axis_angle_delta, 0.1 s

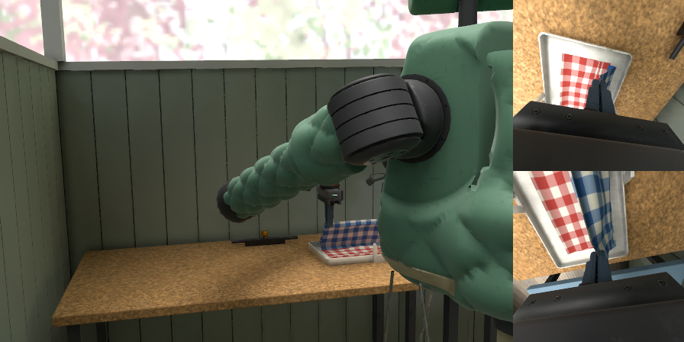R 625 -522 107, 0 0 -100, 90 -44 0, 2. L 729 -308 108, 1 0 -100, 90 -44 1, 2. Base. Camera -473 897 510, 79 -59 -13, -60 -80 -3

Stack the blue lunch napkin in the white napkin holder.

right position: -2.7 1.3 -2.4; rotation: 0.82 0.55 0.15 0.1; gripper: 0.0
left position: -2.7 1.2 -2.5; rotation: 0.17 0.98 0.09 0.3; gripper: 0.0
base: 0.0 0.0 0.0
